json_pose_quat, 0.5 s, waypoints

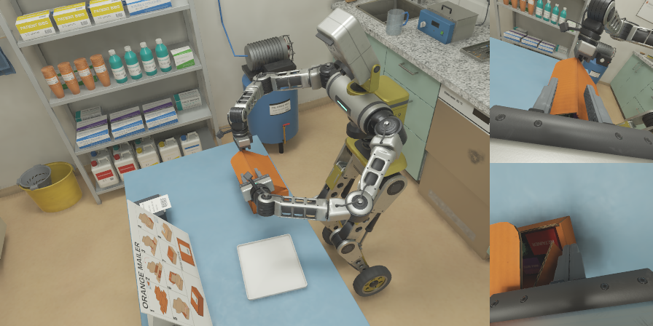R 499 -113 83, 5 17 -98, -1 -99 -17, 0. L 527 84 178, -3 -98 -20, -99 1 12, 44. Base. Camera 758 1111 1165, -16 -73 -66, -95 30 -11
{"right": {"position": [0.499, -0.113, 0.083], "rotation": [0.084, -0.996, 0.008, -0.025], "gripper": 0.000}, "left": {"position": [0.527, 0.084, 0.178], "rotation": [0.479, 0.571, -0.525, 0.411], "gripper": 0.044}, "base": [0.000, 0.000, 0.000]}

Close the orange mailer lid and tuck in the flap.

{"right": {"position": [0.500, -0.114, 0.072], "rotation": [0.081, -0.996, 0.011, -0.026], "gripper": 0.005}, "left": {"position": [0.522, 0.085, 0.157], "rotation": [0.499, 0.587, -0.503, 0.393]}}
